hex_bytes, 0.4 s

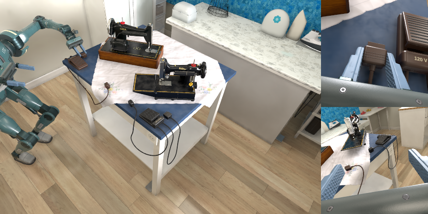R -620 725 867, 99 15 1, 0 2 -100, 110. L -531 961 1422, 59 61 -54, -68 1 -74, 37. Base. Camera 1886, 3 73 69, 100 -5 0

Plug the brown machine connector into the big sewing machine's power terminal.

800800800800800800000A5E7BA5C184F8267D9C19800800800
